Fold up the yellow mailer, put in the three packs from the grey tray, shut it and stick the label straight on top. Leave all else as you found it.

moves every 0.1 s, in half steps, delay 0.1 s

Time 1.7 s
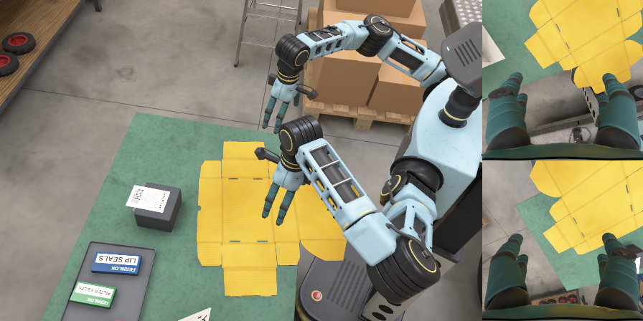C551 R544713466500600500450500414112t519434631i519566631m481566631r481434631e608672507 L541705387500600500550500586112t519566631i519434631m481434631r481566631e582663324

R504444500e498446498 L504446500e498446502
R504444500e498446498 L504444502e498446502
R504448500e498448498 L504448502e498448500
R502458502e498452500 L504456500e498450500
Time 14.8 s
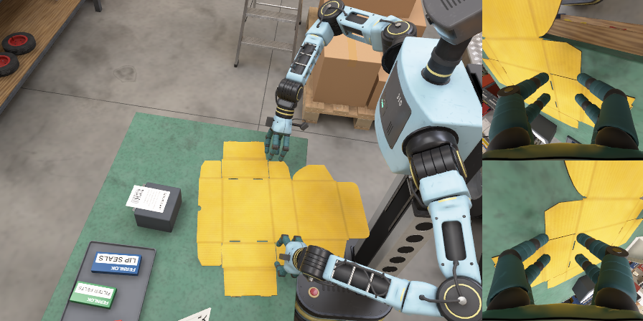C551 R546772474484585449513451414040t519472631i519528631m481528631r481472631e593693561 L549772381481585549492549413040t519528631i519472631m481472631r481528631e622694321

R504532492 L503530510
R503516488 L503516512
R503504486498500502500 L501504516502500500500
R503498486496500500500 L503500516504500500500
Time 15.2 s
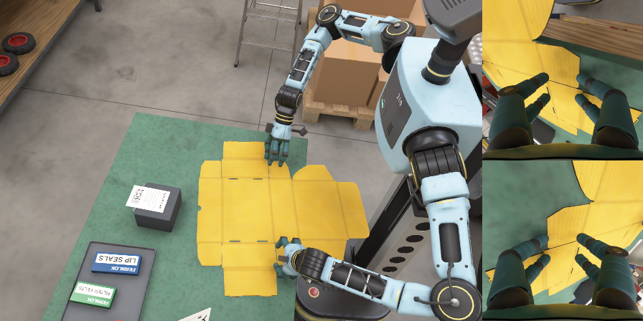C551 R546777473484585449513451414040t519472631i519528631m481528631r481472631e591696559 L549777383480585549492549413039t519527631i519472631m481472631r481528631e622698323

R503494490492498500500t500499501e496498498 L501494512508500500500
R502488494490498499500e500490504 L502490508510502501500t500502501
R502482498484496499500 L502482504516504499500
R502472498480496501500 L502472502520504501500t500499500e506490496
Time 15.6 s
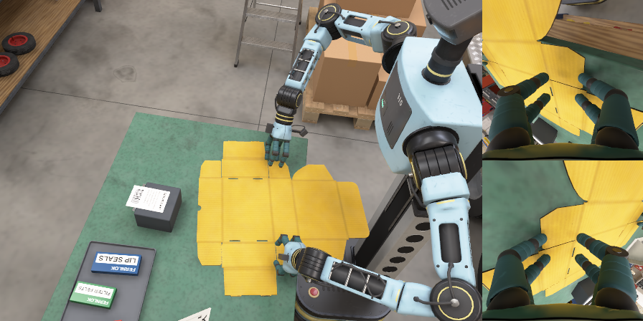C551 R546776471484583446514448416043t519469632i519528631m481528631r481472631e591696559 L549776384481583553492552415042t519531631i519472631m481472631r481528631e622699323

R502464498476496501500 L502462504524504501500t500497500e510488497
R502458492476496501500t500504499 L503456510524504501500t500495499
R503456484478496501500t500506499 L503454518522504501500t500493499
R501456476484496499500t500508499 L503456526518502501500t500492499
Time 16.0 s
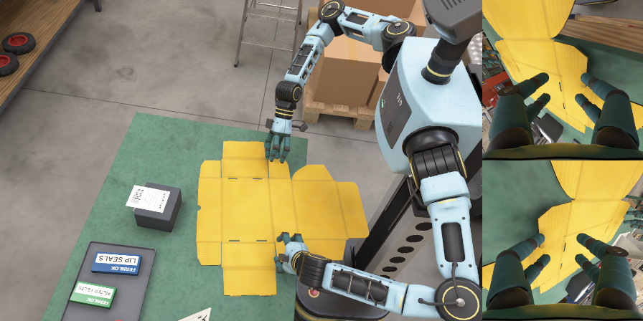C551 R547770471486576436516438423046t519466632i519528631m481528631r481472631e594694561 L549770385482576562489562422046t519534632i519472631m481472631r481528631e623697322

R502458466492498500500t500510499 L502460536508500500500t500490499
R502464462502502500500t500512499 L502466538498498500500t500487499
R501474480516504501500t500513499 L501476518484496499500t500486499
R502490508528508502500t500512499 L502488494474492499500t500486499
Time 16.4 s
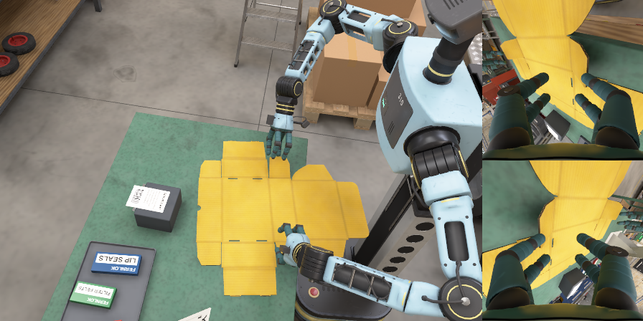C551 R547762467486575436517438424042t518470631i519528631m481528631r481472631e593692562 L549763388482576563489562422044t518532631i519472631m481472631r481528631e623695321

R500514532536510502500 L502512472466490500500t500490499
R500530542536510502500t500498500 L504526464464490500500t500501500
R500528532526508501500t500494501 L506528472474494501500t500506501
Rt500494501 L503516484t500507501e476474497
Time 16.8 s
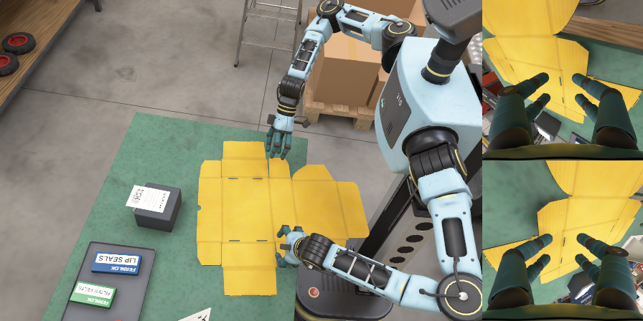C551 R546765472483586452513453413035t518477630i519528631m481528631r481472631e591690561 L549766384480586547493546412034t518522630i519472631m481472631r481528631e620689320

R500506506506502500500 L500504494
Rt500498500 L502500498498500500500
hold
hold
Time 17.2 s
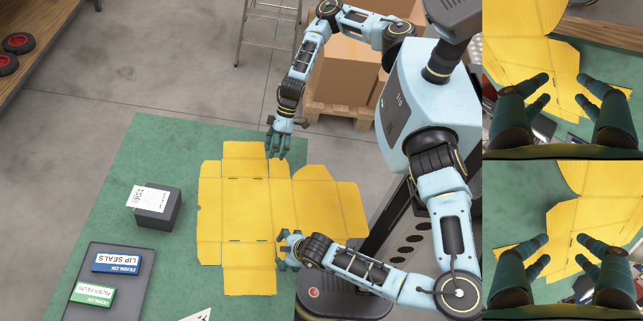C551 R546767473483588456512457410040t518472631i519528631m481528631r481472631e590691560 L549767382480588543494543410039t518528631i519472631m481472631r481528631e617686319

hold
hold
hold
R504500500
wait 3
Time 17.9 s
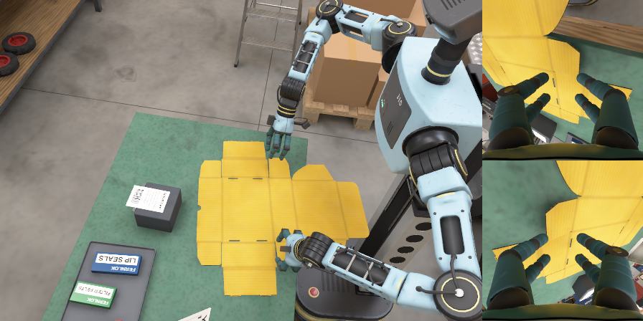C551 R546767473483588456512457410041t518472631i519528631m481528631r481472631e590691560 L549767382480588543494543410040t518528631i519472631m481472631r481528631e617685319

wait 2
Le508516502
Le518532505
R502516502508502500500e486502491 L502516502492498500500e508536506
R500546504520504501500e471514474 L502546500480496499500e495554514
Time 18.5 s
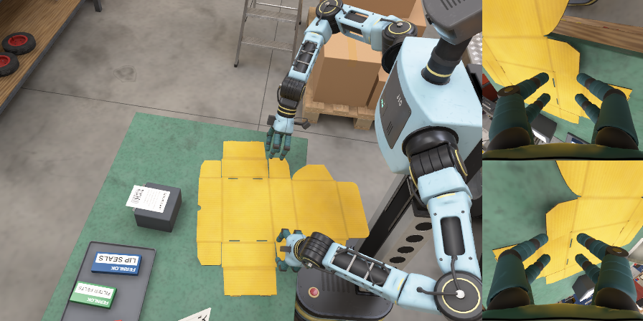C551 R546767473483588456512457410041t518472631i519528631m481528631r481472631e590691560 L549767382480588543494543410040t518528631i519472631m481472631r481528631e618688320

R500566502532506500500e454524455 L500566502468494498500
R498564496542508500500 L500562508458492500500
R501544488540508502500 L499542516460492500500
R501522482534508502500 L499520522466492500500
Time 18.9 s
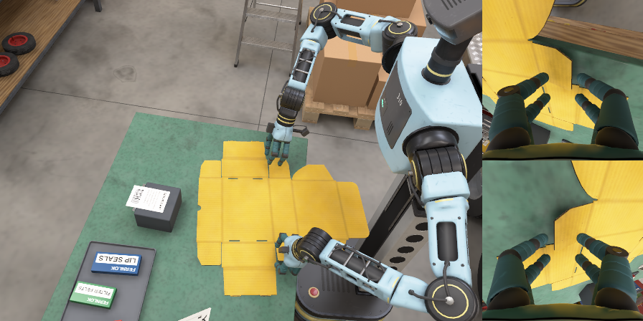C551 R546776473482593469509471405041t518472631i519528631m481528631r481472631e584694554 L549776382480594529497529404040t518528631i519472631m481472631r481528631e618699323

R503508480522506503500 L499508524478494501500
R503502478 L501500526
R503500478 L501498524
R501498480 L501496522
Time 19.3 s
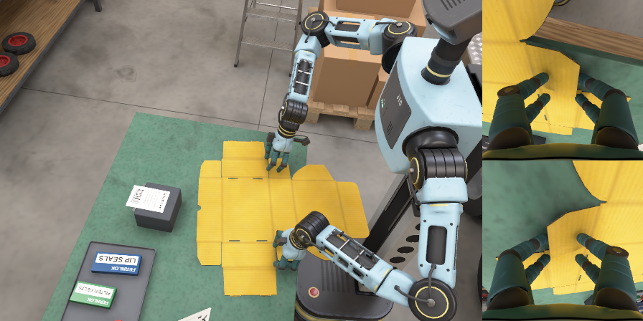C551 R546779471480597485506486401041t518472631i519528631m481528631r481472631e578697546 L548779385479597514500514401040t518528631i519472631m481472631r481528631e616710328

R503488482 L501490520
R503474482 L503476520
R503460476 L503462524
R504454470t500501500 L502454530
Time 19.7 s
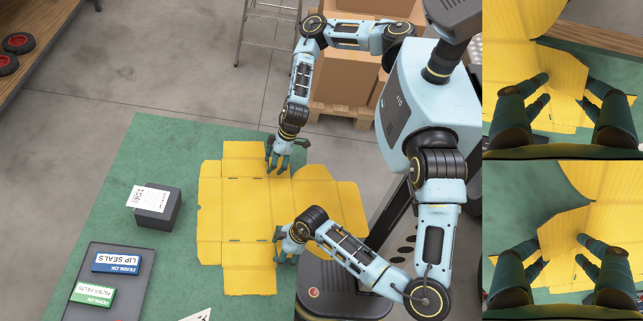C551 R546777467479597486506487401041t518471631i519528631m481528631r481471631e576697544 L548777389479597513501514401041t518529631i519472631m481472631r481529631e615713330

R502452462494498500500 L502450538506502500500
R502448456482496499500 L501448546516504501500
R505452448470494498500t500501500r500501500 L501452554528506502500
R505460440460492500500 L503460562538508502500r500499500
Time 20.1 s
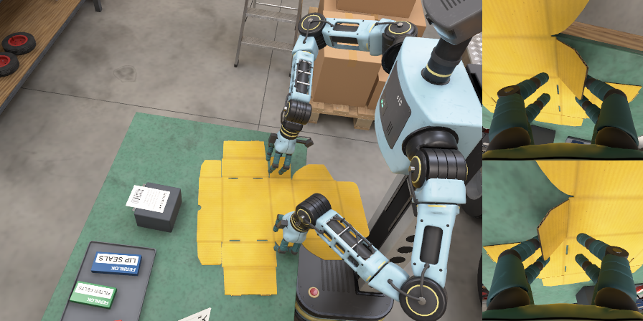C551 R546770461480596482507483402041t518471631i519528631m481528631r481471631e574695542 L548769395479596516500517401041t518529631i519472631m481472631r481529631e613714331

R508474436456490500500 L502474566544510500500
R506490436454490499500e514518509 L502490566548510501500
R505506440452490499500t500502500e516524507 L501506562548510501500t501498499
R505520446452490499500 L501520554548510503500
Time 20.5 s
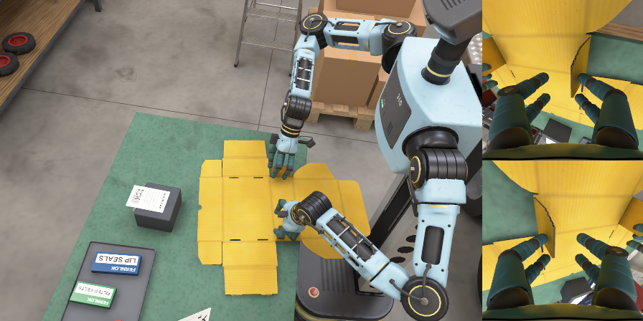C551 R547764450482590460511461408041t518471631i519528631m481528631r481472631e576697544 L548764406480590539495539408041t518529631i519472631m481472631r481528631e614714331

R504524460458492500500 L502522542542508502500
R503520476472494500500 L503518526528504502500
R503502488 L501500516
R502474494 L501474510
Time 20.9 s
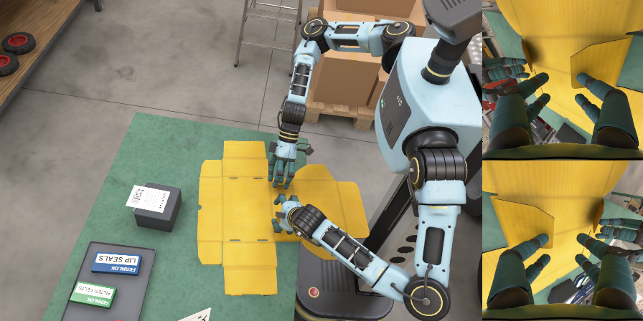C551 R547767442485578439515441421040t518472631i519528631m481528631r481472631e578701545 L548767414482578560490560420039t519528630i519472631m481472631r481528631e617717333

R496446498502500500500 L496448504498500500500t499500501
R484426505506502500500 L484426495494500502500
R461424522508502500500 L463424476492498502500
R436436542508502500500t500499500 L438434454490498499500e458488498
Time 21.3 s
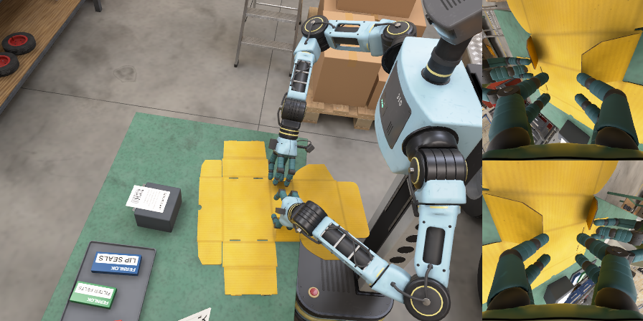C551 R546761441485578439516440421039t518473631i519528631m481528631r481472631e578698546 L547761414482577561490560421040t519528631i519472631m481472631r481528631e616716332

R415450559508502500500 L417450437490498499500
R404462569508502500500 L406462429492498500500t500501500
R398470572508502500500 L402470426492498500500
R396480570508502500500 L400480426492498500500
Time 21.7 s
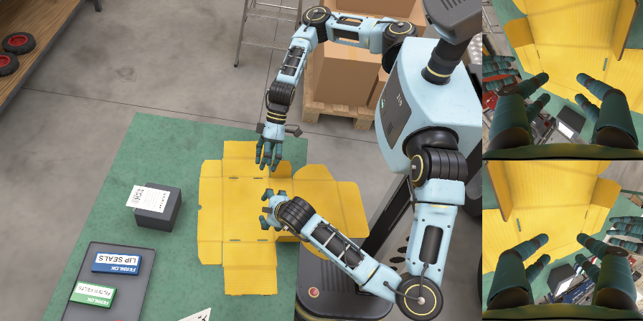C551 R534751450484580443515444418040t518472631i519528631m481528631r481472631e577691548 L535751405481581556491556417040t518528631i519472631m481472631r481528631e608714332

R394490570508502500500 L400492426492498502500
R394502568508502500500 L398502428492498502500
R394514566e476500469 L398514428492498502500
R394524564506502500500e472508458 L398524432
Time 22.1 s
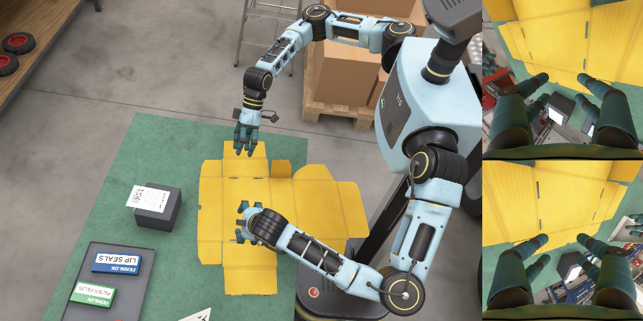C551 R516749461484583446514448416040t518472631i519528631m481528631r481472631e575690547 L518749393482583553492552415040t518529631i519472631m481472631r481528631e598714335

R403540557506502502500 L405542441494498502500
R417562545 L418562453
R436574532 L438576466
R455580522 L457578480496498502500
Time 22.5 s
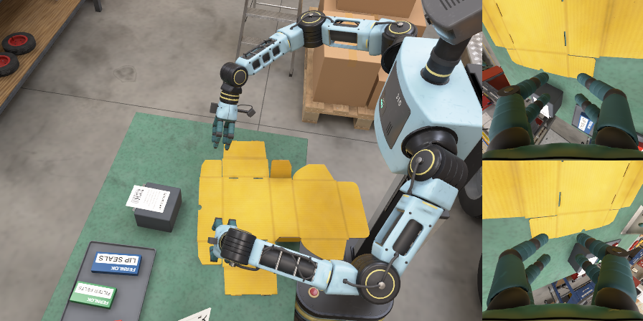C551 R498755471484584448514450414040t518472631i519528631m481528631r481472631e571692539 L501755382482584551492551414040t518529631i519472631m481472631r481528631e587714342

R473562511 L475564489
R490538505
R500516502 L498516500
hold
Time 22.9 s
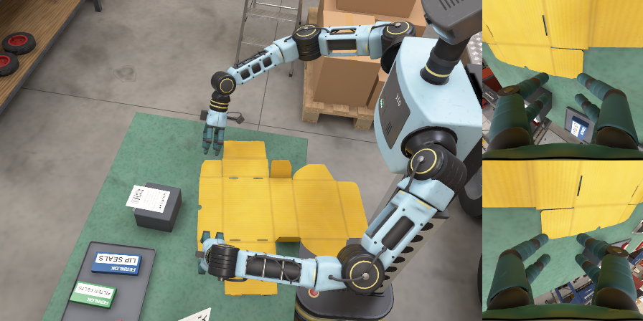C551 R492766474484584449514450414040t518472631i519528631m481528631r481472631e569698531 L495767379481584550492550414040t518529631i519472631m481472631r481528631e582716348

hold
hold
R504524498 L504524506
R504548496 L505548510
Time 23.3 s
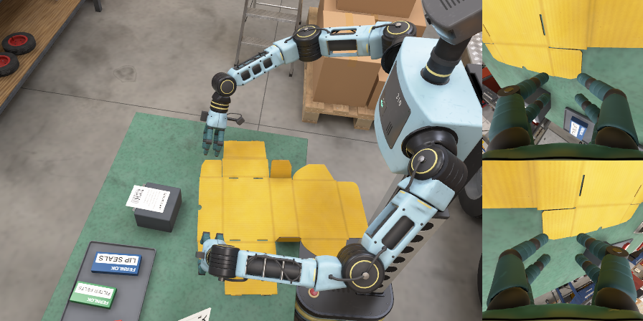C551 R492767474483584449513451414040t518472631i519528631m481528631r481472631e569698531 L495767379481585550492549413040t518529631i519472631m481472631r481528631e582716348

R506560496 L507560512
R504552496 L505554510
R504534492 L503534510
R505516488 L503516512
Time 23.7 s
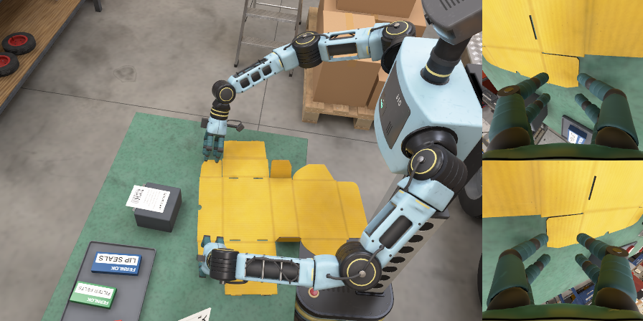C551 R492775473484584449513451414040t518472631i519528631m481528631r481472631e569703527 L495775380481585550492549413040t518529631i519472631m481472631r481528631e582718350

R503504486 L503504514500500500500
R503500486496500500500 L503502516504500500500
R503496490492500500500 L501498514508502500500
R502490494490498499500t500498500 L502492508512502501500
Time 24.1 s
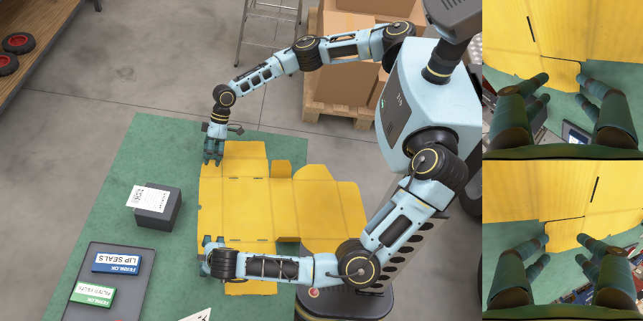C551 R493777471483584449514451414039t518473631i519528631m481528631r481472631e569704525 L495777382481585550492549413039t518527631i519472631m481472631r481528631e582719352

R502482496484496499500 L502484506516504501500
R502472498480496499500 L502474504520504501500t501500500
R504462498476496501500t500502500e501498512 L502462506524504501500
R504456492476496501500t500504500 L503454512524504501500
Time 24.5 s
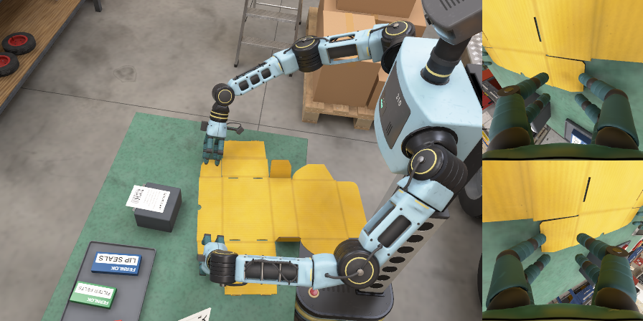C551 R492775470485581443514444418044t518468631i519528631m481528631r481472631e569705526 L495775383482581556491555417043t519531631i519472631m481472631r481528631e581719352

R505454484478496501500 L503452520522504501500t500495500
R505454474484496499500t500507500 L502454528516504501500t500493500
R506458464492498500500t500509499 L502458536508502500500t499490499
R504464462502500500500t501511499 L500464540500498500500t499488499
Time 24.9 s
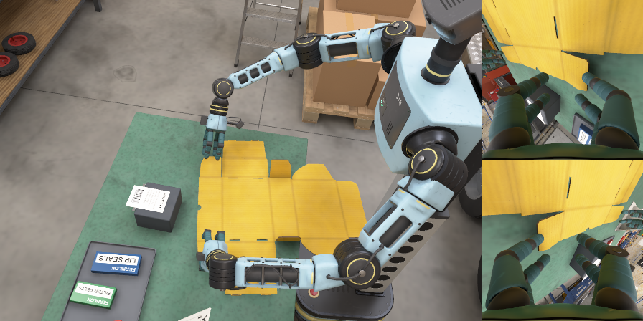C551 R493767469486574434516436425048t518465632i519528631m481528631r481472631e570703528 L495768384483574565489564424048t519536632i519472631m481472631r481528631e581718351

R503476480516504501500t501513499 L501474522486494499500t499486499
R502490506528508500500t501512499 L500490496474492501500t500486499
R500514530536510502500t500509499 L502514472464492500500
R500528542536510502500t500499500 L502528462462492500500t501500500
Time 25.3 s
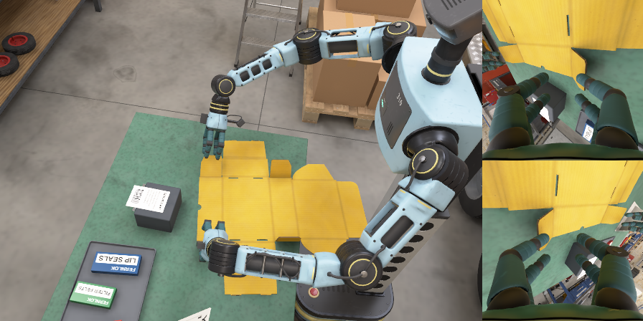C551 R493763466486579440515442420037t519475631i519528631m481528631r481472631e569699529 L495763387482579559490558419036t518525631i519472631m481472631r481528631e582717350

R504528532526506501500t500495501 L506526470472494500500t500505501
R503516518514504501500t500494501 L503516486t500506501
hold
Lt500502500
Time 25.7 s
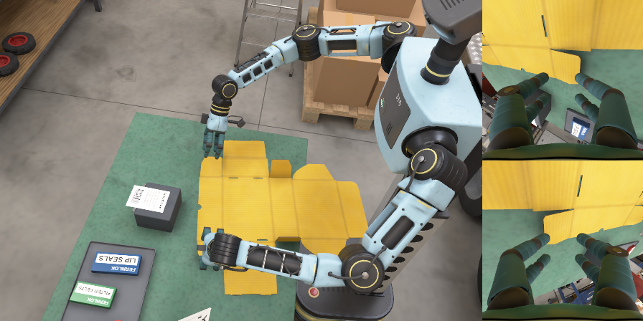C551 R492767472483587455512456411039t519473631i519528631m481528631r481472631e568697530 L495767382480588544493543410038t519526631i519472631m481472631r481528631e583716348

L502498500
hold
hold
hold
R504498502 L504498500
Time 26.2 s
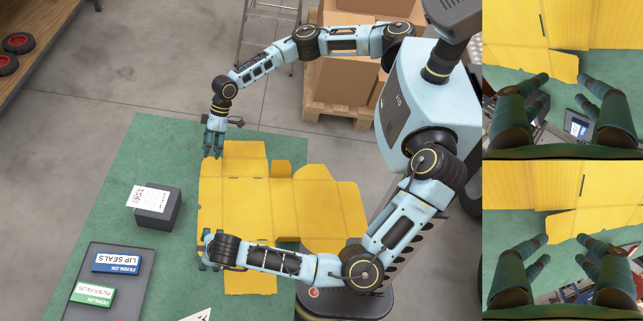C551 R492767472482588455512457411040t519472631i519528631m481528631r481472631e568697530 L495767381480588543493543410040t519528631i519472631m481472631r481528631e582716348

hold
hold
R504498500
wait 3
R502528504514502501500 L502530500486496499500
R502558504528506500500 L502558502474494499500
R500568500540508500500e478500435 L502568506462492498500
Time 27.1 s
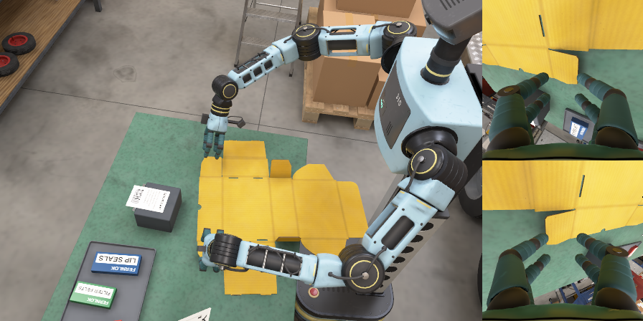C551 R492768472482588457512458410040t519472631i519528631m481528631r481472631e568697530 L495768381480589542494541409040t519528631i519472631m481472631r481528631e583716348

R500554492542510500500 L499554512458492500500
R501530486538508502500 L499530516462492500500
R501514482528506504500 L501514522472494500500
R503504480518504503500 L503504524484496501500
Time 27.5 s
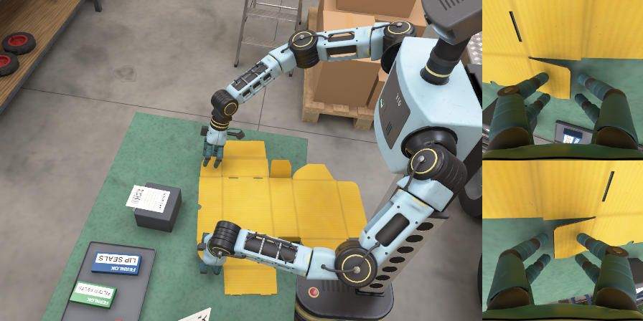C551 R492778471481596478507479403040t519472631i519528631m481528631r481472631e565697520 L495778382479596521499521402040t519528631i519472631m481472631r481528631e580718352

R503500478 L503502526492498500500
R503498478 L501500526
R503494480 L501496524
R503482482 L501482522
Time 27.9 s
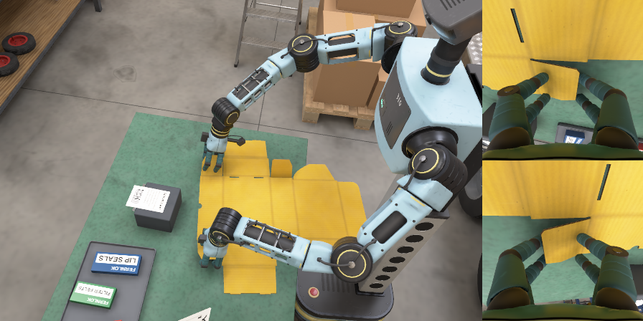C551 R492779468479597486506487401040t519472631i519528631m481528631r481472631e563696514 L495779385479597513500513401040t519528631i519472631m481472631r481529631e579718354

R503466482 L501468522
R505456476 L503454526
R506450468498500500500 L502450534502500500500
R506448458488498499500t499500500 L502448542512504501500
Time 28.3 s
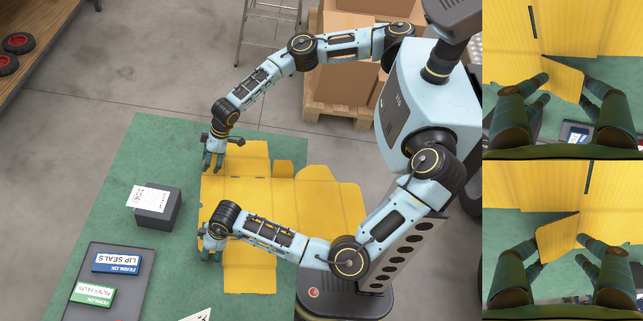C551 R492775465479597486506487401041t519471631i519528631m481528631r481472631e563694514 L494775389480597513501513401040t519528631i519472631m481472631r481529631e578718355

R505448450476494499500 L501448552524506501500
R505454444464492498500 L501456558536508502500
R505464438458490500500 L502464566542508502500
R508482436454490499500t501500500r500502499 L502482566546510501500r500498499
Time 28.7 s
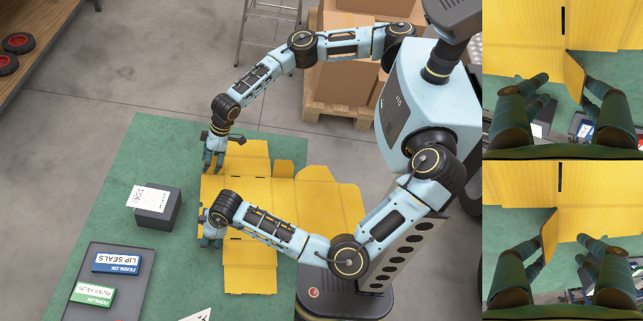C551 R492766457481595475508477403041t518471631i519528631m481528631r481470631e562692515 L494767397479595524498524403040t519528631i519472631m481472631r481529631e577717355

R507498438452490499500 L502498564546510501500r500498499
R505514444452490499500 L503514558548510501500r500499500
R505522452454490499500 L503522550546508503500
R504522468466492500500t500502500 L504522534534506502500r500501501
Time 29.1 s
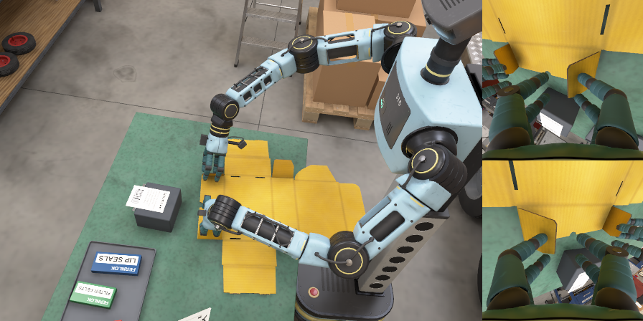C551 R493765445484585450513452413042t519471631i519528631m481528631r481472631e564698514 L494765408481585549493548413041t519529631i519472631m481472631r481528631e578720358

R505512482478496501500r500499501 L503512520520504501500
R505486490492500502500e498496500 L501484512t500498500
R506458496 L506456508500500500500
R520430507506502500500t499500499 L520430499494498502500
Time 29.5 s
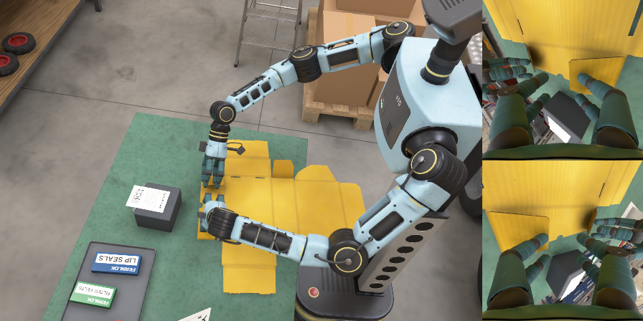C551 R493767440486576437516439422040t519472631i519528631m481528631r481471631e566703512 L494767413482577562490561421040t519528631i519472631m481472631r481529631e579723361

R541418518508502500500 L541420486492498502500
R570426540510502501500 L572428466490498499500
R595442559508502500500e527458620 L595444447492498500500t500501500
R608458576508500498500t500499501e541460622 L610458434492500500500
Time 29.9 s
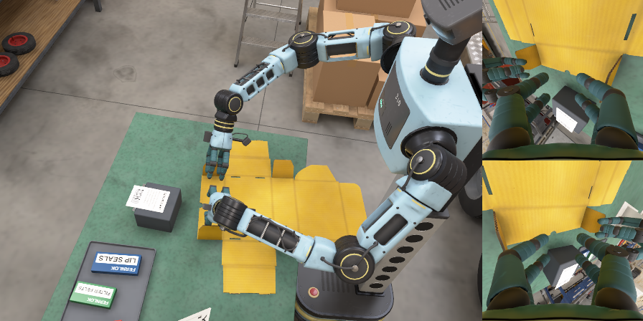C551 R498755443484579440515442420040t518472630i519528631m481528631r481471631e565696523 L499756411481579559490558419039t519527631i519472631m481472631r481529632e582721354

R611470584508500498500e552462617 L612468424492500500500e589468405
R605482594508500498500 L607482414492500498500
R594494601508500498500 L599494405492500498500
R586508611506500496500 L590508397494500498500
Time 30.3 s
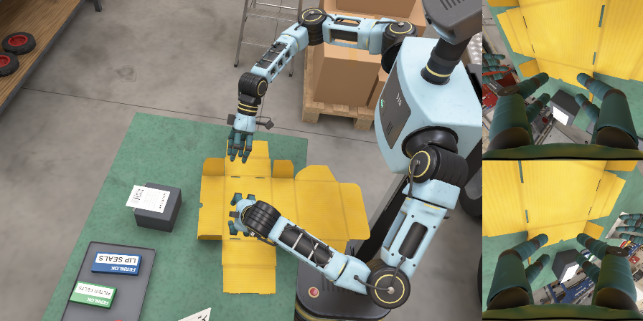C551 R515749456483581444514446417041t518471631i519528631m481528631r481471631e573690544 L517750399480581554491554416040t519528631i519472631m481472631r481529632e598717338

R578518617506500496500 L582516390494500498500
R569528620506500496500 L574526386494500498500e591442453
R561538620506500498500 L566534386494500498500e584462473
R546552615 L552550391494502498500
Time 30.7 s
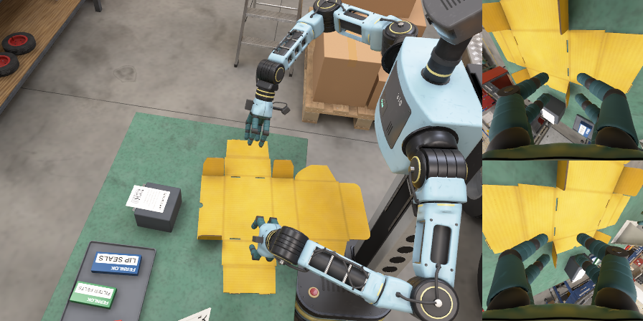C551 R529751474483583447513449415041t518471631i519528631m481528631r481471631e588688559 L531752381480583552492551414040t519528631i519472631m481472631r481529632e614706326

R530566606504500498500 L536564398
R511570589 L519570413
R502566570 L508566430
R498544544 L502546456
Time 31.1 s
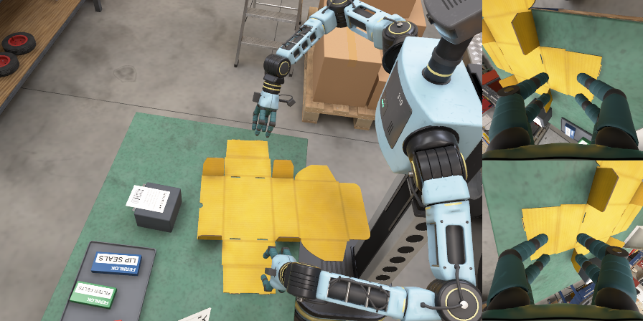C551 R534761492483584449513451414041t518471631i519528631m481528631r481471631e599688566 L538761364481584550492550414040t519528631i519472631m481472631r481529632e624706326

R501522522
hold
L504500498
hold
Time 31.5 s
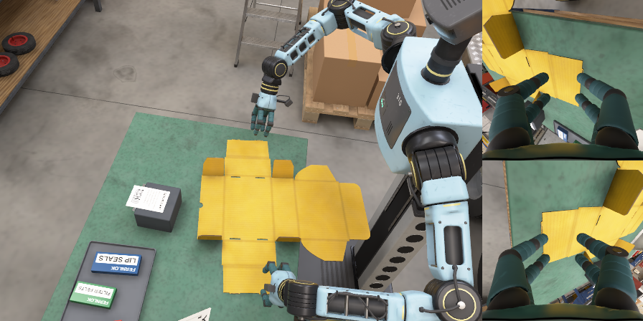C551 R534767498483585449513451414041t518471631i519528631m481528631r481471631e601690566 L538767359481584550492550413040t519528631i519472631m481472631r481529632e624707326

L502500500
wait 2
R500500500
hold
R500500500
hold
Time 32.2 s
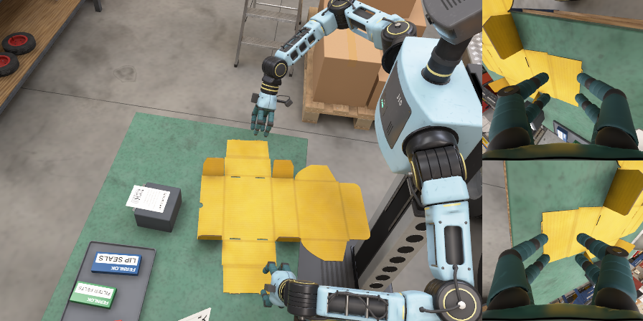C551 R534767498483585449513451414041t518471631i519528631m481528631r481471631e600690566 L538767359481585550492549413040t519528631i519472631m481472631r481529632e624707326

hold
R508510500 L500510502
R514522501500502500500 L500522504500502500500
R518534499500504500500e500502500 L498532508500504500500
R518536499500506500500 L498536508
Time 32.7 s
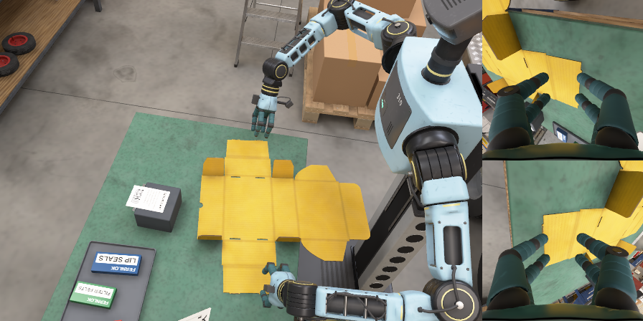C551 R535769498483585450512451414041t518471631i519528631m481528631r481471631e600690566 L538769359481585550492549413040t519528631i519472631m481472631r481529632e624708327

R514540497 L498540508
R510540497 L500540508500502502500
R506532492 L501530510
R503518488 L501514512
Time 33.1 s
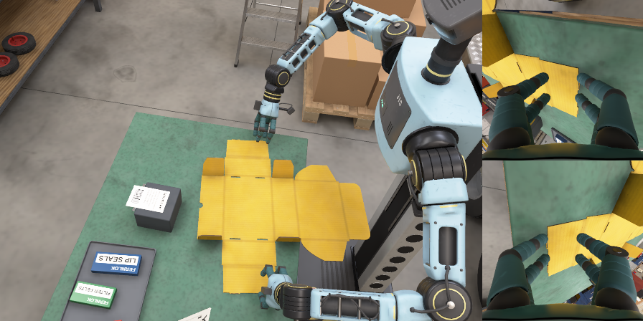C551 R537776497482585450510451413041t518471631i519528631m481528631r481471631e600691566 L537776360482585550490549414040t519528631i519472631m481472631r481529632e622711328

R503504486498500502500 L503504514500500500500
R503500486496498502500t501499500 L503500516504500500500
R503496488492498500500 L501496512508502500500
R500490494490498499500t501498500 L502490508510502501500t500502501
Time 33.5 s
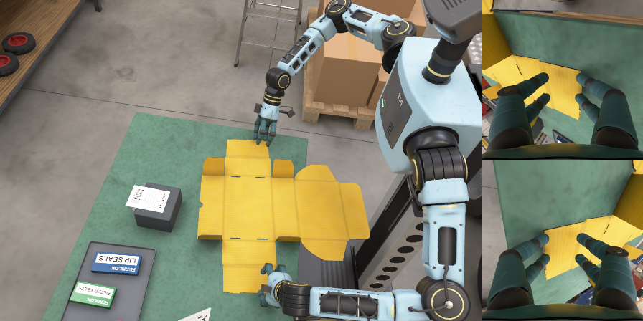C551 R537777495482584449511450414040t518472631i519528631m481528631r481471631e599693565 L537777362482584551490550414039t519528631i519472631m481472631r481529632e621712329

R502482496484498499500 L502482504516504499500
R502474498480496501500 L502474502520504499500
R502462496476496501500t500502500 L502462504524504499500t500498500
R502456492476494501500t500504500 L503456510524504501500t500496499
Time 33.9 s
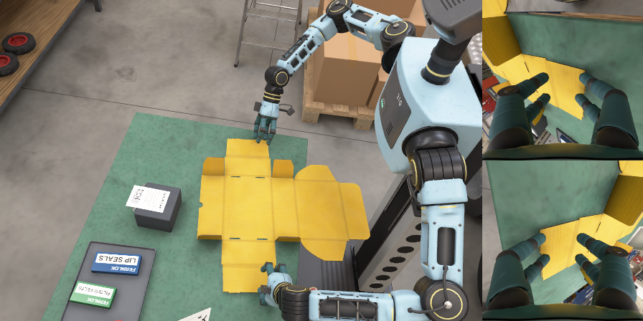C551 R537774495483580442512443419044t519468631i519528631m481528631r481471631e600693565 L537774363484580558488557419044t519532632i519472631m481472631r481529632e621713329

R503454482478496501500t500506500 L503454518522504501500
R501456474482496501500t499508500 L505456526516504501500t500492499
R502460464492498502500t499510499 L502460536508502500500t500489498
R500464456500500500500t499513499 L502464544500498500500t500487498e502486492
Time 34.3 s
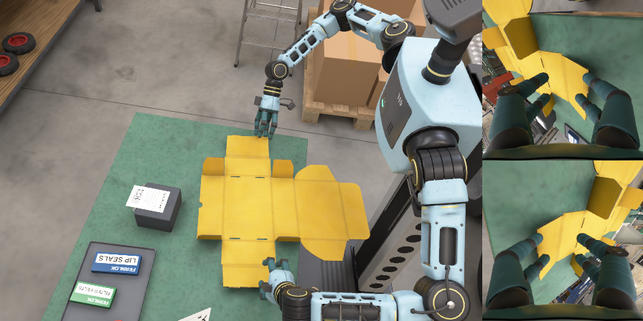C551 R537766493485574434514436425049t519464632i519528631m481528631r481471631e603692567 L537766365485574566486564425049t519537632i519472631m481472631r481529632e621712329

R501472446508502500500t500515498 L501472552494496500500t500485498
R501482448512504501500t500516498 L501482550488496499500t500484498
R501496484516506501500t500514499 L501498512486494499500t500486499
R502512528518506499500t500508500 L502512468482494499500
